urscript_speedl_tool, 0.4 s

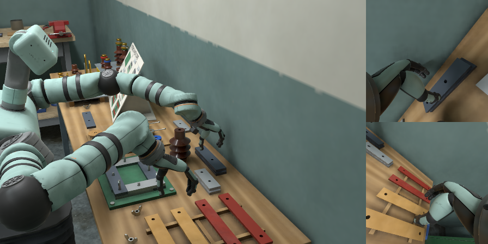R -27 542 818, 0 100 0, 99 0 12, 53, tips 12 6 104, 18 72 105, 4 73 105. L 86 626 1224, -6 99 15, -93 0 -36, 53, tips 13 -7 105, 18 -72 105, 4 -73 105. Base. Camera 1493, -1 40 92, 100 2 0

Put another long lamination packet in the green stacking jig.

speedl(in_tool([0.000, 0.000, 0.000, 0.00, 0.00, 0.00]), a=5) # right
rq_move(86) # right
set_thumb([0.000, 0.000, 0.000]) # right
set_index([0.000, 0.000, 0.000]) # right
set_middle([0.000, 0.000, 0.000]) # right
speedl(in_tool([0.005, 0.000, 0.091, 0.06, -0.03, -0.01]), a=5) # left
rq_move(89) # left
set_thumb([-0.001, -0.004, 0.000]) # left
set_index([0.000, 0.003, 0.000]) # left
set_middle([0.000, 0.003, 0.000]) # left
set_base([0.000, 0.000, 0.000])
